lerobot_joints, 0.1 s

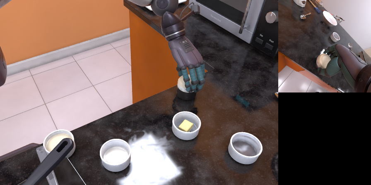R joints -7 73 -65 68 39 45 44, 620 -345 915, 0 0 -100, 9 -100 0, 62, tips 18 14 124, 22 91 127, 4 92 125, -13 85 122, -28 91 109. Torso joints 699. Camera 183 -787 1433, 37 62 -69, 86 -52 -1
{"j1.pos": -6.8, "j2.pos": 73.3, "j3.pos": -65.5, "j4.pos": 67.7, "j5.pos": 38.8, "j6.pos": 45.1, "j7.pos": 44.1, "grip.pos": 64, "thumb_x.pos": 17.7, "thumb_y.pos": 14.3, "thumb_z.pos": 123.9, "index_x.pos": 21.6, "index_y.pos": 90.6, "index_z.pos": 127.2, "middle_x.pos": 3.6, "middle_y.pos": 91.6, "middle_z.pos": 125.4, "ring_x.pos": -12.8, "ring_y.pos": 85.4, "ring_z.pos": 122.1, "little_x.pos": -27.6, "little_y.pos": 91.0, "little_z.pos": 108.5, "t1.pos": 698.6}

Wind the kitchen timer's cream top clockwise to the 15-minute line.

{"j1.pos": -6.9, "j2.pos": 70.6, "j3.pos": -66.6, "j4.pos": 67.3, "j5.pos": 37.5, "j6.pos": 47.5, "j7.pos": 43.4, "grip.pos": 100, "thumb_x.pos": 16.2, "thumb_y.pos": -10.2, "thumb_z.pos": 123.5, "index_x.pos": 20.6, "index_y.pos": 103.1, "index_z.pos": 125.0, "middle_x.pos": 3.6, "middle_y.pos": 108.5, "middle_z.pos": 124.9, "ring_x.pos": -12.8, "ring_y.pos": 104.1, "ring_z.pos": 122.0, "little_x.pos": -27.6, "little_y.pos": 102.7, "little_z.pos": 103.4, "t1.pos": 698.8}
